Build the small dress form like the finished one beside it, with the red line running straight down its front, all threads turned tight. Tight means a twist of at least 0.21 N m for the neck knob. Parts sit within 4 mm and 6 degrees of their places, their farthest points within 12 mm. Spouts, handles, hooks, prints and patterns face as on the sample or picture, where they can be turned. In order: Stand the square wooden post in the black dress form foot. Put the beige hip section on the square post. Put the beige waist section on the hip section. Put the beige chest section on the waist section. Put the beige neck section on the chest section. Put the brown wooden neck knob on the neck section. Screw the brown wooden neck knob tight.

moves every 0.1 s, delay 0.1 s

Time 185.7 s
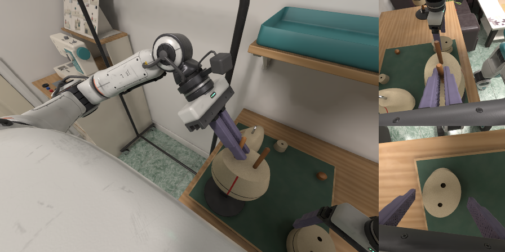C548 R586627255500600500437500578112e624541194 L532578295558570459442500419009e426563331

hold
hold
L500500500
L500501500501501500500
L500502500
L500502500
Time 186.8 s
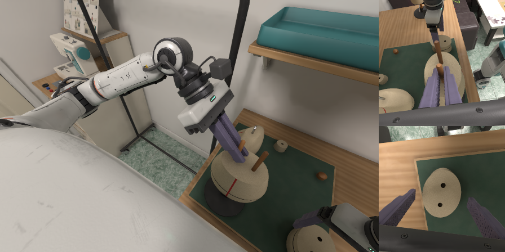C548 R586627255500600500437500578112e624541194 L532579295557571459441501419009e426564331

L500503500
hold
hold
hold
L499504500
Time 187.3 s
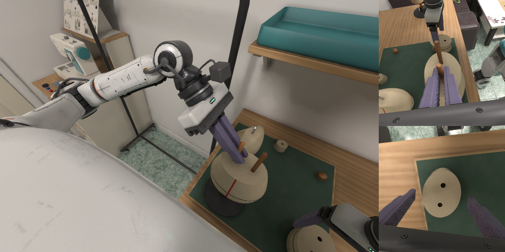C548 R586627255500600500437500578112e624541194 L532581295557571459441501419009e425564331

L498509501
L497514501
L497515502
L498512501
L499508501
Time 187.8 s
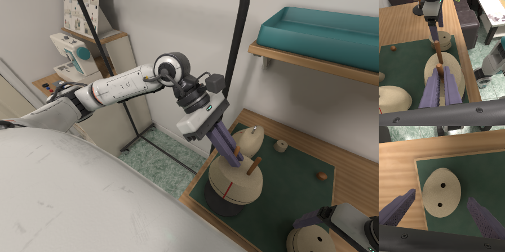C548 R586627255500600500437500578112e624541194 L531587296558570458441501419009e423566329

L499504501
hold
hold
hold
L500500500500500500500
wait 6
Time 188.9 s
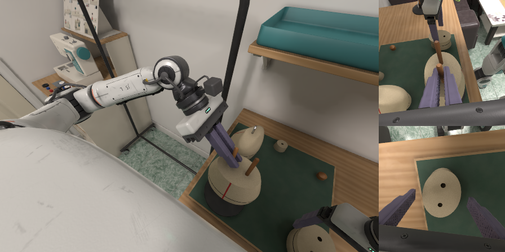C548 R586627256500600500437500578112e624541194 L531588296558570458441501419009e421567328

hold
R500510500 L500500500500500500521
R500521500
R500529500500500501500
R500532500 L500499500
R500529500 L497492502
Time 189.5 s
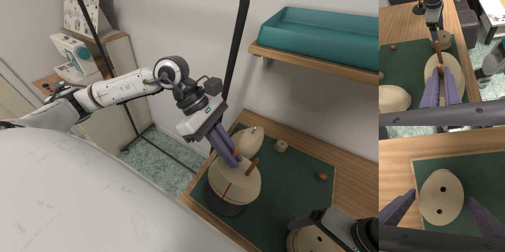C548 R586638255500600500437500578112e624545195 L531588296558570458441500419029e421567328

R500522500 L494483505
R500511500 L490474507
L489467508
R500500500500500500500 L488464508
L488465508
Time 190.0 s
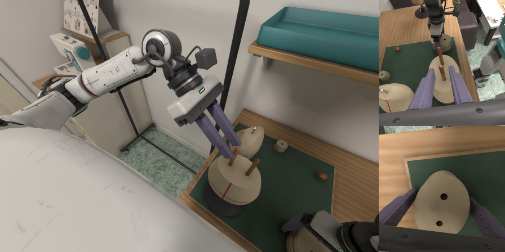C548 R586644255500600500437500578112e624548197 L526573300558570458441501419030e420560330

L491472507
L494480505
L497490502
L499497501
hold
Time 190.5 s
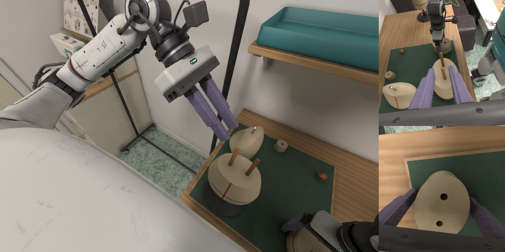C548 R586644255500600500437500578112e624548197 L523564302558570458441501419030e420556332

L500500500
R500500500500500500462
hold
hold
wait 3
R500498500 L499500501500500500506
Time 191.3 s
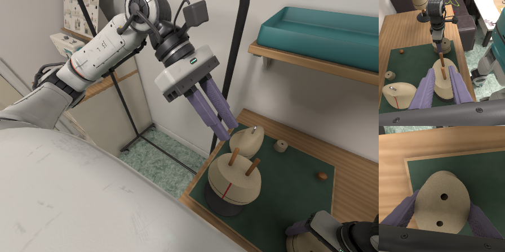C548 R586644255500600500437500578087e624548197 L523564302558570458441501419030e420556331

R500487501 L493499506496501496500
R499474502500502500500 L487498513492501492521
R492458506500508500500 L482503523491500490500
R484448511500514499500e501480514 L480510532492500492514
R478444515499519499500 L484522538497500499500
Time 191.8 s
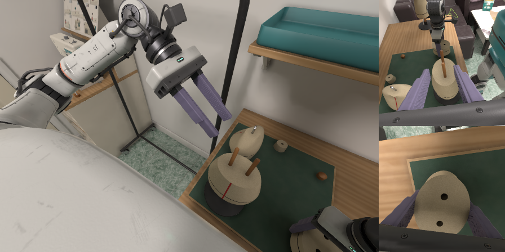C548 R584630257500600501444499583087e624542198 L517564310565558451440499420061e406558324

R475444518499523500500 L490533541503500505505
R473444518500524501500 L498538540507500508500
R473444519500525500500 L503537536509500508500
R473444519500526500500e488470537 L505529527508499507500
R472445519500527500500e486466534 L505520517506499505500
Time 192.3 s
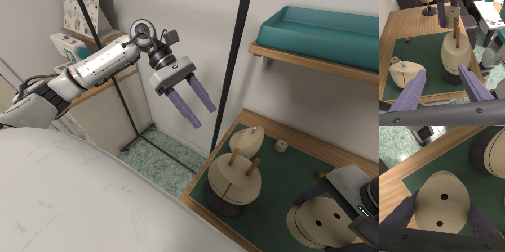C548 R571602266501600500479500598087e622532212 L514580328560566454440499420071e411561326

R472445519500530501500e483466531 L504510508
R471447519500533501500e480465529
R470453521501534501500
R467462523501531501500
R461473529500523501500
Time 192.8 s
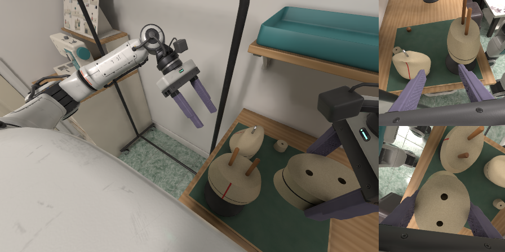C548 R556573277501600500536500593087e612513229 L515585333557571458441500419071e414562327

R456484533500514501500
R459494530501507500500
R468501524501503500500
R481509515
R491515508
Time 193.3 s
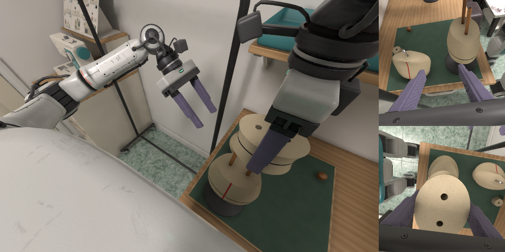C548 R534566293501600499559500581087e593506249 L515585333557571458441501419071e414562327

R497511503
hold
hold
hold
R501503499
